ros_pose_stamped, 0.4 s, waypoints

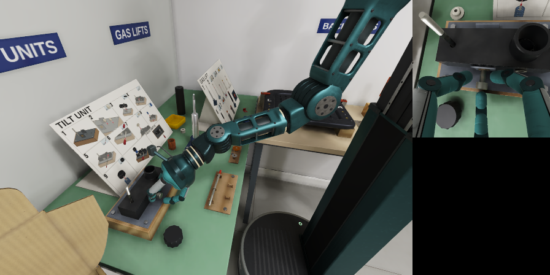R 553 181 77, 57 11 -82, -43 -81 -41, 32, tips 0 -24 152, 21 12 152, -21 12 152. Base. Camera 355 516 529, 14 -81 -57, -99 -16 -1
pose: {position: {x: 0.5533, y: 0.1814, z: 0.0765}, orientation: {x: -0.912, y: 0.276, z: -0.268, w: 0.142}}
gripper: {position: 0.0320}
thumb: {thumb_x: 0.0000, thumb_y: -0.0240, thumb_z: 0.1525}
index: {index_x: 0.0210, index_y: 0.0121, index_z: 0.1520}
middle: {middle_x: -0.0213, middle_y: 0.0123, middle_z: 0.1525}
base: {forward: 0.0000, left: 0.0000, turn_left: 0.000}

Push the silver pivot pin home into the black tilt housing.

pose: {position: {x: 0.5331, y: 0.1837, z: 0.0761}, orientation: {x: -0.912, y: 0.276, z: -0.268, w: 0.142}}
gripper: {position: 0.0272}
thumb: {thumb_x: 0.0000, thumb_y: -0.0200, thumb_z: 0.1525}
index: {index_x: 0.0190, index_y: 0.0106, index_z: 0.1530}
middle: {middle_x: -0.0183, middle_y: 0.0103, middle_z: 0.1525}
base: {forward: 0.0001, left: 0.0000, turn_left: 0.000}
